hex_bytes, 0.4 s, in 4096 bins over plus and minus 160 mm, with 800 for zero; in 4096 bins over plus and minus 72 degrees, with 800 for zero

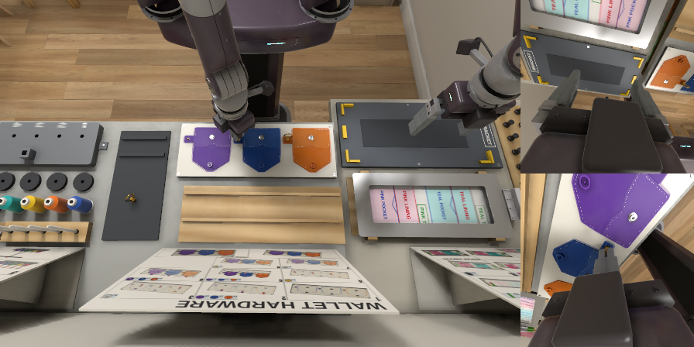R -63 630 323, 0 100 1, -65 -1 76, 3. L 373 504 272, 0 100 0, -100 0 1, 94. Base. Camera 682, 0 95 32, 100 0 0

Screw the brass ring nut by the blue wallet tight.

80D7F2800809806D42FFF800800800800800800000800800800
